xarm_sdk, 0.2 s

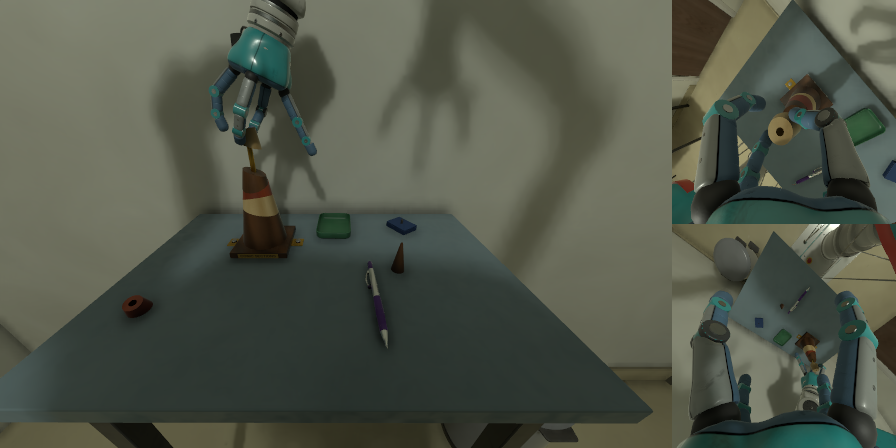R 408 -97 431, 0 0 -100, 0 100 0, 126, tips 0 -73 123, 72 0 123, 0 72 123, -72 0 123. L 517 195 199, -8 39 -92, 99 13 -3, 28, tips 0 17 123, 35 0 123, 0 -25 125, -100 0 104. Base. Camera 168 12 242, 87 11 -48, 13 -99 0
right.set_servo_cartesian([407.9, -97.0, 431.4, 180.0, -0.1, -180.0])
right.set_gripper_position(850)
right.move_thumb(0.0, -72.6, 123.2)
right.move_index(72.4, 0.0, 123.3)
right.move_middle(0.0, 72.4, 123.3)
right.move_ring(-72.4, 0.0, 123.3)
left.set_servo_cartesian([517.0, 194.7, 198.7, -178.1, -23.5, 96.7])
left.set_gripper_position(190)
left.move_thumb(0.0, 16.7, 123.2)
left.move_index(34.9, 0.0, 123.0)
left.move_middle(0.0, -24.9, 124.7)
left.move_ring(-100.4, 0.0, 104.4)
base.move(0.0, 0.0, 0.0)

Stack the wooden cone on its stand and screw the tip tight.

left.set_servo_cartesian([516.9, 194.6, 185.3, -178.1, -23.6, 96.6])
left.set_gripper_position(89)
left.move_thumb(0.0, 14.3, 122.3)
left.move_index(35.0, 0.0, 122.9)
left.move_middle(0.0, -20.9, 123.7)
left.move_ring(-100.2, 0.0, 104.7)
